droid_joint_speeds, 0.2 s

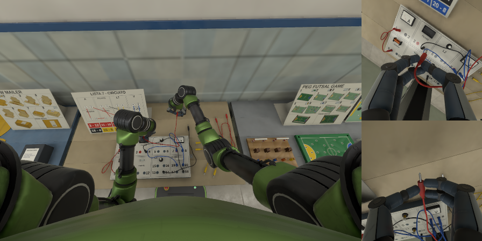R joints -21 23 73 32 -80 118, 570 22 97, -4 -7 -100, -13 -99 7, 7, tips 0 -12 128, 12 12 130, -12 12 130. L joints -9 -12 142 18 -108 134, 351 182 240, -3 26 -96, 47 -84 -25, 0, tips 0 7 143, 12 -12 147, -12 2 141. Torso joints 716. Base. Head 0 62. Camera 96 0 904, 47 0 -88, 0 -100 0

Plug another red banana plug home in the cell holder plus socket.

[-0.11, 0.28, 0.19, -0.25, -0.64, 0.37, 1.00, 0.000, 0.000, 0.000, 0.000, 0.000, 0.000, 0.000, 0.000, 0.000, 0.09, -0.62, -0.08, -0.01, 0.33, 0.10, 1.00, 0.000, 0.000, 0.000, 0.000, 0.000, 0.000, 0.000, 0.000, 0.000, 0.000, 0.000, 0.000, 0.00, 0.00, 0.00]
